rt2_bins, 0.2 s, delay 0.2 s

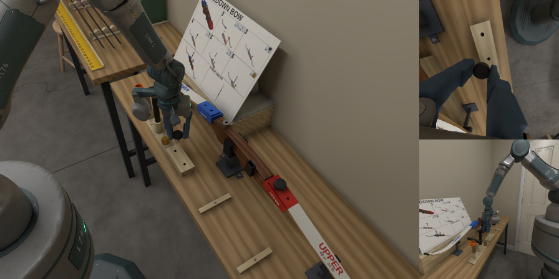R 444 285 104, 1 -1 -100, -98 22 -1, 30. Base. Camera 389 -381 843, 17 63 -76, 97 -23 3

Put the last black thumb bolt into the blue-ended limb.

0 142 131 145 121 133 204 255 128 128 128
